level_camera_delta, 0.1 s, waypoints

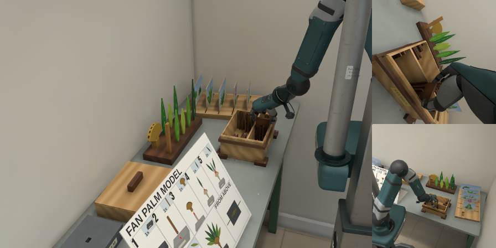R 256 715 1249, 13 90 41, -93 -3 36, 31, tips 16 16 124, 16 78 125, 6 45 63. Base. Camera 833, -3 50 87, 100 5 0

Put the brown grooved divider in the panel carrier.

R500500500500500500510t499492500i500507500m500498506 B500500500
